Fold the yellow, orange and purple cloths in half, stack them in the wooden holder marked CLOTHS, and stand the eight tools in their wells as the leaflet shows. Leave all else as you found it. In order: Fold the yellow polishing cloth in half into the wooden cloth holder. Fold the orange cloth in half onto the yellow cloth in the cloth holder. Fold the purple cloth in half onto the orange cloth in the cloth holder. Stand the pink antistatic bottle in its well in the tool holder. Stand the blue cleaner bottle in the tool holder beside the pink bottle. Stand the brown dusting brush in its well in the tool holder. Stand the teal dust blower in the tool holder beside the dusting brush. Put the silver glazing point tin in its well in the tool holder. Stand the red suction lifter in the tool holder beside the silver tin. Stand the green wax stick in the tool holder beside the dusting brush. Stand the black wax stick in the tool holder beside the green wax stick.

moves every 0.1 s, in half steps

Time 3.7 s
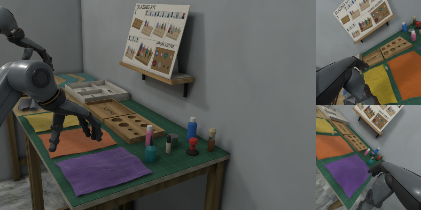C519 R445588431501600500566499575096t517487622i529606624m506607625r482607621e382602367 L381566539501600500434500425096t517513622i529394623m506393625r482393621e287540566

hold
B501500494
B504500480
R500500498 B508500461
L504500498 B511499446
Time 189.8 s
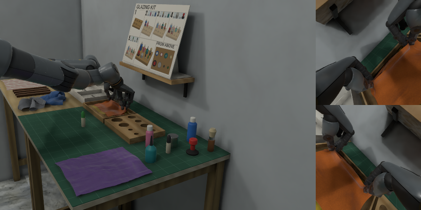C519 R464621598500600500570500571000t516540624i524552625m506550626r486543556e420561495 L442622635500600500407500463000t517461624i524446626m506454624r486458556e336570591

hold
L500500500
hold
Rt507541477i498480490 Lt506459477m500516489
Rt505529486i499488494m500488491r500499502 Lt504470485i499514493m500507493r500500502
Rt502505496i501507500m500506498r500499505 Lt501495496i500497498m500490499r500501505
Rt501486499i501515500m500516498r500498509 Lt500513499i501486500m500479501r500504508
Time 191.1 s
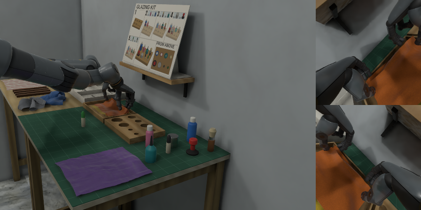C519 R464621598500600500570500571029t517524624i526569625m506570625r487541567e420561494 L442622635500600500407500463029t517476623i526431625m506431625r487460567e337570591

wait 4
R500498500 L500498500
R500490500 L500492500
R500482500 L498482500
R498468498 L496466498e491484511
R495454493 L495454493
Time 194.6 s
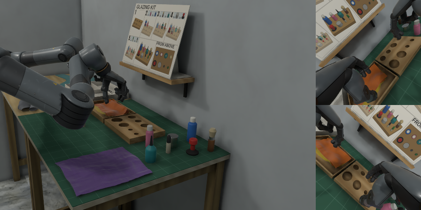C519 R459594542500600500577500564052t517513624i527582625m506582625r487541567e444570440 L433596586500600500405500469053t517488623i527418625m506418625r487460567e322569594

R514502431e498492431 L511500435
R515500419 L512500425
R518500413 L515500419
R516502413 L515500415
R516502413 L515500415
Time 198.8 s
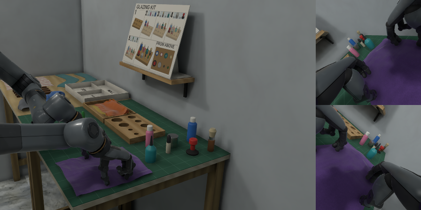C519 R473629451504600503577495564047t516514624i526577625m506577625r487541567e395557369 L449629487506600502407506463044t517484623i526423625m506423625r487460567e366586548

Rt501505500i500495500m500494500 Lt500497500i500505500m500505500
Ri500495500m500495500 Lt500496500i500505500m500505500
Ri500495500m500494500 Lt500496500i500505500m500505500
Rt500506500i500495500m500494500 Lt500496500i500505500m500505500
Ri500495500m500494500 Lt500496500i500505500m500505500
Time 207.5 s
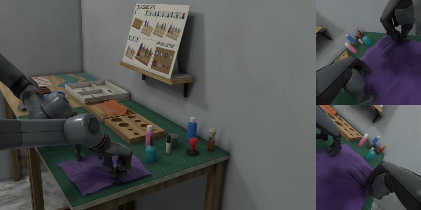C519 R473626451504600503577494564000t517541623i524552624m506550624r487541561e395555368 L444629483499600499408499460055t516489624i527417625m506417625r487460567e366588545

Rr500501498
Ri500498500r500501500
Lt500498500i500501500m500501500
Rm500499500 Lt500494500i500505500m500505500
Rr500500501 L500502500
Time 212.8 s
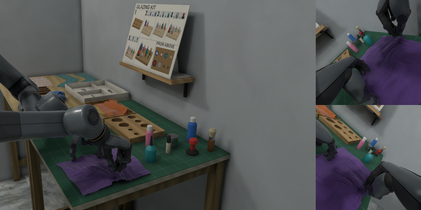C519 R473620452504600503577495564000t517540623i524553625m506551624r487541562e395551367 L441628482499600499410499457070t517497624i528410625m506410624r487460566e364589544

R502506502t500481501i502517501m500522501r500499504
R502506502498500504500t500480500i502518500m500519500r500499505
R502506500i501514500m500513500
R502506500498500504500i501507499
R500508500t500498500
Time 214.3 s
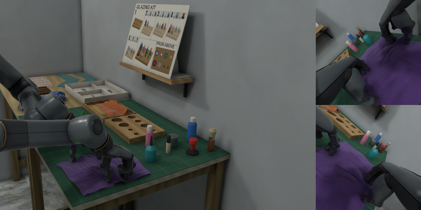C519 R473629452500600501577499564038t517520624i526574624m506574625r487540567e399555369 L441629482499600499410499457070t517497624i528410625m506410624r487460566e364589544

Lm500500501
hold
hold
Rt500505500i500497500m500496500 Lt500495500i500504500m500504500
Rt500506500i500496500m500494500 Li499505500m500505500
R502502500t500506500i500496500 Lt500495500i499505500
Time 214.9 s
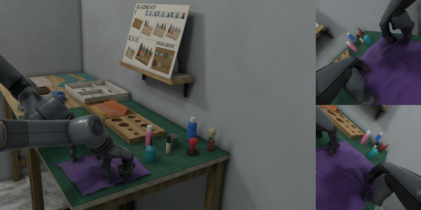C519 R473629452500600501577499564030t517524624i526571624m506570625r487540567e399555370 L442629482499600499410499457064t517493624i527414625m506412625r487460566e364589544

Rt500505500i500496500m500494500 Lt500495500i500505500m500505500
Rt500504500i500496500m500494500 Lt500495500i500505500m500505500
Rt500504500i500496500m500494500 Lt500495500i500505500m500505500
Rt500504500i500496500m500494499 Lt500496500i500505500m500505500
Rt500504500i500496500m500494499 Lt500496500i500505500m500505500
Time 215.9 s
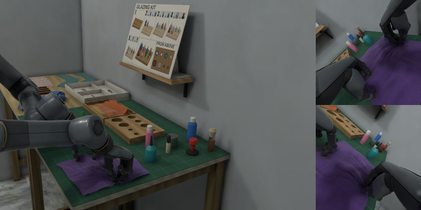C519 R473629452500600501577499564003t517536624i525559625m506554625r487540567e399556370 L442629482499600499410499457042t517482624i526428625m506418625r487460566e364589544

Rt500505500i500495500m500495500 Lt500496500i500505500m500506500
Rt500505500i500495500m500494500 Li500505500
Rt500506500i500495500 Lt500496500i500505500m500506499
Rt500508499i499494500 L500502500500498502500t500496500i500505500m500506499
Rt500504499i499493499m500498499 Li500505500m500506500
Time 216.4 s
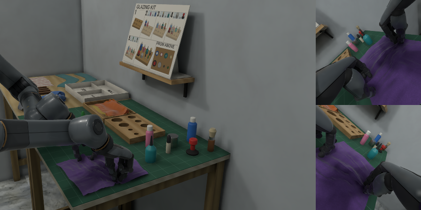C519 R473629453500600501577499564000t516538625i524555626m506551627r487540567e399556370 L442629482499600499410499456030t517477624i525435625m506425624r487460566e364589544

Rt501509497i500495498m500495497 Lt500496500i499506500m500505500
Rt503525491i499488495m500487493r500500498 Lt499496500i499506500m500505500
Rt505540482i499482492m500481489r500500497 Lt499496500i499507499m500505500
Rt507547475i498479489m500478486 Lt500496500i500503499m500505500
Rr500500497 Lt500496500m500505500
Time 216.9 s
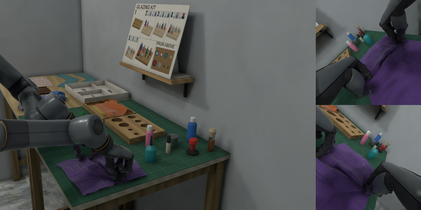C519 R473629453500600501577499564000t515539625i524548624m506550626r487540564e399556370 L442629482499600499410498456019t517471624i525440625m506432625r487460566e364589544

Rt508546476r500500497 Lt500496500m500505500
Lt500496500m500505500
Rr500500497 Lt500495500m500505500
Ri499484492 Lt500495500m500506500
Rr500500497 Lt500495500m500505500
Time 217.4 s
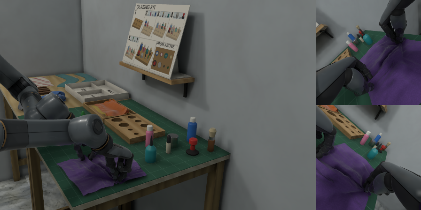C519 R473628453500600501577499564000t515542624i524547623m506550626r487540560e399555370 L441629482499600499410498456010t517465624i525439625m506438625r487460566e364589544

Rr500501497 Lt500495500m500506500
Lt500495500m500506499
Lt500495500m500507499
Rr500501499 Lt500495500m500507499
Lt500495500m500505500
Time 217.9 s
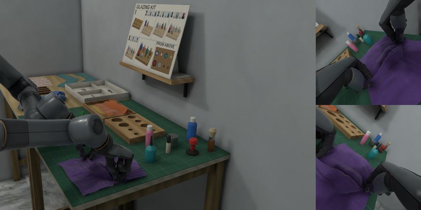C519 R473628453500600501577499564000t515542624i523547624m506550626r487542557e399555370 L441629482499600499410498456001t517459624i525439625m506445625r487460566e364589544

Rr500501499 Lt500494500m500506500
L500502500t500493499i500501500m500503499
Lt502480492i499510497m500510494r500500499
Lt505465483i499518494m500518490r500500497
Lt507458475i498521491m500523486
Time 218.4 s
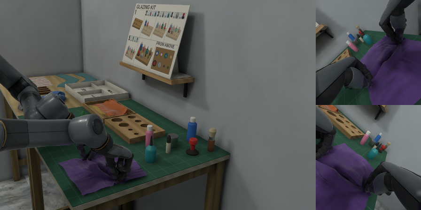C519 R473628453500600501577499564000t515542624i523547624m506550626r486542556e399555370 L441629482499600499410498456000t516458625i524442624m506445626r487460565e364589544

Lt507458476r500500497
Lr500500497
Lr500500497
Lr500500497
Lr500500497
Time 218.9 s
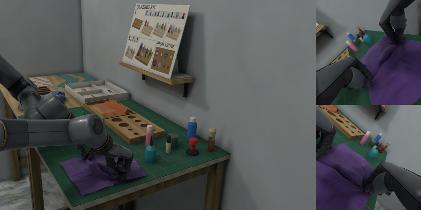C519 R473628453500600501577499564000t515542624i523547624m506550626r486542556e399555370 L441629482498600499410498456000t516457624i524442624m506445626r487460560e364589544

hold
Lr500499498
Lr500499498
hold
Lr500499499
hold
Lr500498499
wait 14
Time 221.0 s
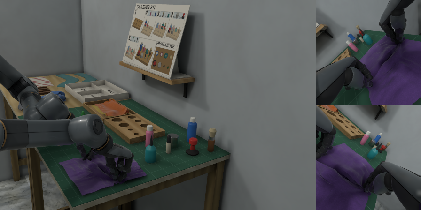C519 R473628453500600501577499564000t515542624i523547624m506550626r486542556e399555370 L441629482498600499410498456000t516457624i524442624m506445626r486457556e364589544

R500502500495500506500t508540478i499485492m500480486 L502496500
R502500500491500509500t504519492i500502500m500497495r500499503 L502488500
R502500500493500507500t502485501i503529504m500525501r500498508 L502488500
R502500500t501468500i504541501m500534499r500499507
Rt500458500i504539500m500532499r500499506 L500496502
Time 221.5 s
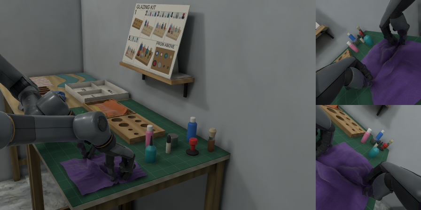C519 R473628452496600497577505564035t516525625i526578627m506576626r487541563e403553370 L441627482498600499410498456000t516457624i524443624m506445626r486457556e365589544

Rt500469498i502520497m500522497r500500504
Rt501485499m500510499
R502500502 L502498500
Rt500499500
L500498500
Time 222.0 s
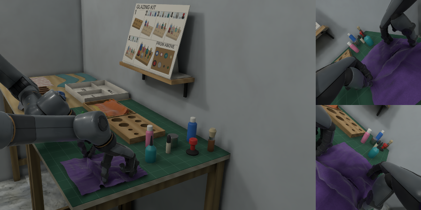C519 R474628453496600497577505564071t517503624i528590624m506591625r487541566e403553370 L442627482498600499410498456000t516457624i524443624m506445626r486457556e365589544

R500500500m500499500
L500498500
L500498500
R502500502 L500498500
L500498500
L500496502
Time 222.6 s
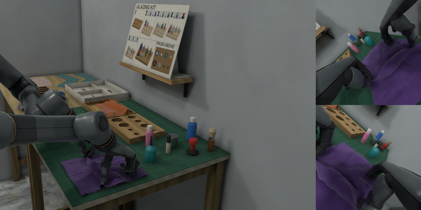C519 R474628453496600497577505564070t517503624i528590624m506590625r487541566e404553371 L442626482498600499410498456000t516457624i524443624m506445626r486457556e365589544

hold
R502500500
L500498500
L502498500
R500498502
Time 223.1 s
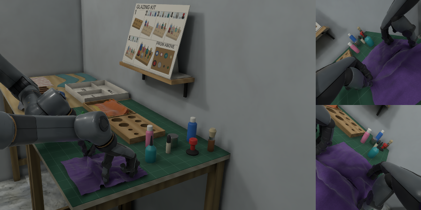C519 R474628453496600497577505564070t517503624i528590624m506590625r487541566e404553371 L442625483498600499410498456000t516457624i524443624m506445626r486457556e365589544

L500498500
R502500502
L500498500
L500498500
hold
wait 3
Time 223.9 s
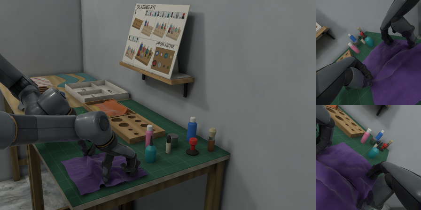C519 R474628453496600497577505564070t517503624i528590624m506590625r487541566e404554371 L442625483498600499410498456000t516457624i524443624m506445626r486457556e365588544

R500496500t500503500i500496500m500497500
R500494500t500508500i499493500m500495500
R498488500500500498500t500510500m500495500
R498484498t500504500i499494500m500495500
R496480496502502498500t500504500i500496500m500495500
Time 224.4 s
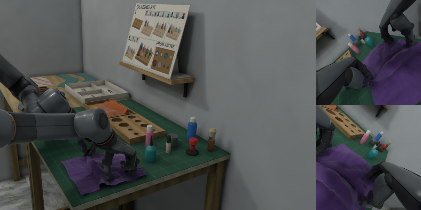C519 R474626453497600497577505564056t517511624i527583624m506585625r487541566e403552370 L442625483498600499410498456000t516457624i524443624m506445626r486457556e365588544

R494478495502502496500t500504500i500496501m500497500
R491484495502502496500t501520497i499490499m500491498r500500498
R489488493502502496500t500501500i500499500m500498500r500499500
R483492490502502498500r500500501
R479494488502502498500e475492491
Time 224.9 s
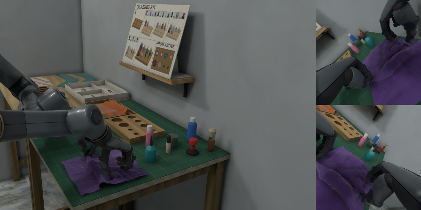C519 R472622451499600500578501562044t517518623i526578624m506579624r487540566e398551368 L442625483498600499410498456000t516457624i524443624m506445626r486457556e365588544

R477496485502502498500
R476498483500502498500
R477500485
R479502486
R479508488
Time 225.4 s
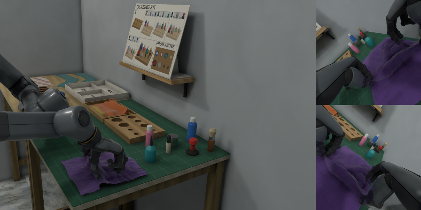C519 R466622447501600500579499562049t517514624i527580624m506580625r487541567e389550365 L442625483498600499410498456000t516457624i524443624m506445626r486457556e365588544

R481514490
R487520492
R494524497
R500522502
R504518502
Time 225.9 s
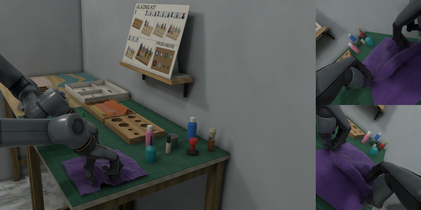C519 R463627446501600500579499562049t517514624i527580624m506580625r487541567e386553365 L442625483498600499410498456000t516457624i524443624m506445626r486457556e365588544

R511512507
R517504512
R517500512
R513502508
R509500505
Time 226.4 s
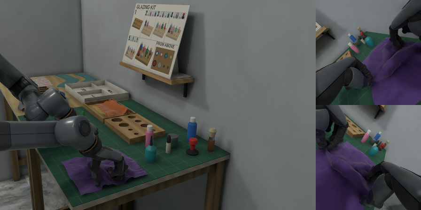C519 R467629448501600500579499562049t517514624i527580624m506580625r487541567e391555367 L442625483498600499410498456000t516457624i524443624m506445626r486457556e365588544

hold
R502500502
hold
hold
hold
R498502500t500505500i500495500m500495500
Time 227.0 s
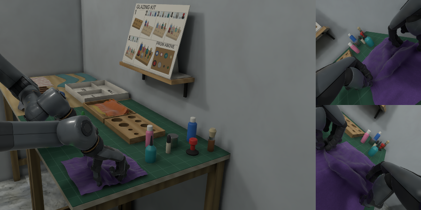C519 R467629448501600500579499562049t517514624i527580624m506580625r487541567e391555367 L442625483498600499410498456000t516457624i524443624m506445626r486457556e365588544

hold
R500502500t500505500m500495500
Rt500504500i500496500m500495500
Rt500504500i500496500m500495500
Rt500504500i500496500m500495500
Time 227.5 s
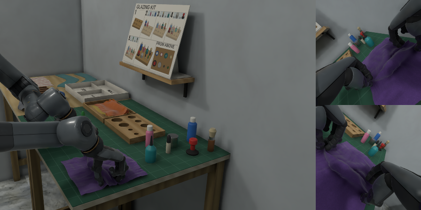C519 R467629448501600500579499562036t517520624i526573624m506572625r487541567e391556367 L442625483498600499410498456000t516457624i524443624m506445626r486457556e365588544

Rt500504500i500496500m500495500
Rt500504500i500496500m500495500
Rt500504500i500496500m500495500
R500500500502500498500t500505500i500496500m500495500
Rt500505500i500496500m500495500
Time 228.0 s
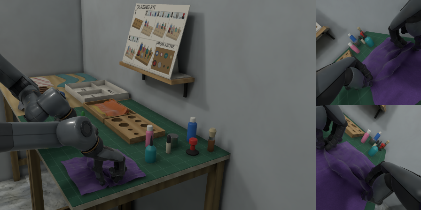C519 R467629448501600501579499562024t517526624i525568624m506565625r487541567e391556367 L442625483498600499410498456000t516457624i524443624m506445626r486457556e365588544

R500500500500500500500t500505500i500496500m500495500
Rt500505500i500496500m500495500
Rt500505500i500496500m500495500
Rt500505500i500496500m500494500
Rt500505500i500496500m500494500
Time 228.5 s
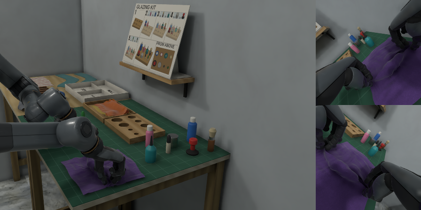C519 R467629448501600501579499562010t517533624i525562625m506558625r487541567e391556367 L442625483498600499410498456000t516457624i524443624m506445626r486457556e365588544

Rt500506499i500495500m500494499
Rt500506499i500495500m500494499
Rt500506500i500495500m500494499
R498500500i499494500m500494500
Rt500501500i499494500m500494499
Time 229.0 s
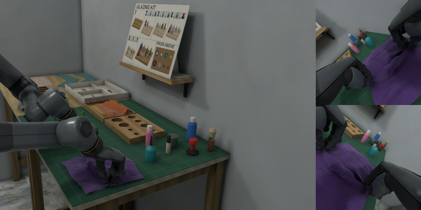C519 R467629448501600501579498562001t517537625i524556625m506553626r487541567e391556367 L442625483498600499410498456000t516457624i524443624m506445626r486457556e365588544

Rt500501499i499493499m500498498
Rt500505499m500495498
Rt502521493i499490496m500490495r500500498
Rt504535485i499484492m500483491r500500497
Rt507543476i498479489m500479486
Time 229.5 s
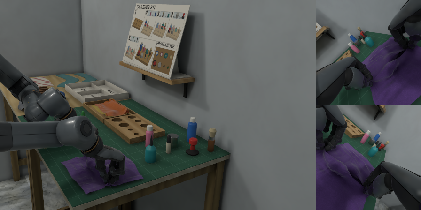C519 R467628449501600501579498562000t516538624i524552625m506551626r487541566e391556367 L442625483498600499410498456000t516457624i524443624m506445626r486457556e365588544

Rt507542477r500500497
Rt507535479r500500497
hold
Rr500500497
Rt508534480
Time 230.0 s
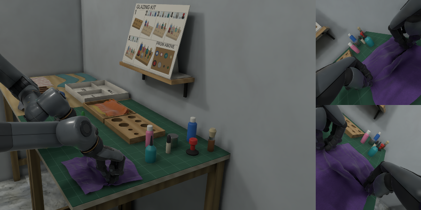C519 R467628448501600501579498562000t515545622i524550624m506550626r487541561e391556367 L442625483498600499410498456000t516457624i524443624m506445626r486457556e365588544

R498500500r500500497 L500498500
R500496500r500501497 L502496500
R500490500 L502492500500502498500
R500484500500498500500r500501498 L502490500
R500480500r500501499 L502488500
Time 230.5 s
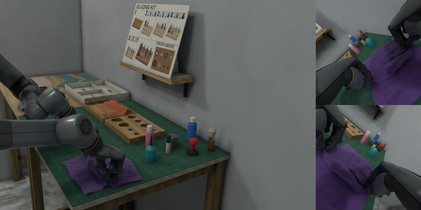C519 R467627448501600501579499562000t515546622i524551624m506549625r487542557e391554367 L442624483499600500410499457000t516457624i524443624m506445626r486457556e366588544

R500478500498498502500r500501499 L502486500
R500480500498496502500 L502488500500502500500
R500480502 L502488500
R502482502t503507497i500495498m500497496r500499502 L502490502
R500486500r500499503e506482499 L500492500500500498500
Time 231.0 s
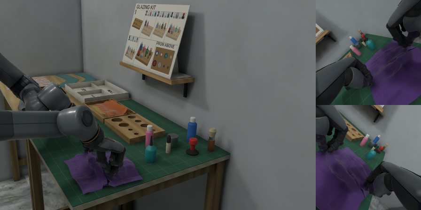C519 R467621448500600500577500564000t515546622i524551624m506549625r486542557e392549366 L443620483499600499409499458000t516457624i524443624m506445626r486457556e366587544

R500492500500498500500t503511496i499493497m500495496r500499504e506484499 L500494500
R500496500t505524488i499485493m500488492r500501498e504494500
Rt504520491i499488495m500490494r500501497
Rt502510495i499493497m500494496
Rt501502498i500497499m500498499r500501498
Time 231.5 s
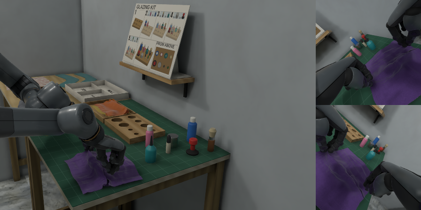C519 R467620448500600500577500564000t515546622i524552625m506551624r486543557e393547366 L443620483500600500409500458000t516457624i524443624m506445626r486457556e366588544

Rt501497500i500499500m500501500
Ri500499500r500500501
R502500500500502500500t501495501i500504501m500505501r500499502
R504500502t500481502i501516502m500518502r500499505
R509500505500504500500t501468501i503532502m500526502r500498509
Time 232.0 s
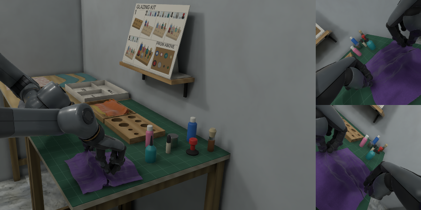C519 R468620449500600500577500564002t516538623i524557626m506557626r487542558e393548366 L443620483500600500409500458000t516457624i524443624m506445626r486457556e366588544

R515500506500508500500t500468500i503530500m500526500
R519502508502510498500i502519498m500520499r500499506
R523502511502512498500t500491499m500511498
R525502511500512498500m500505499
R523504509500510498500
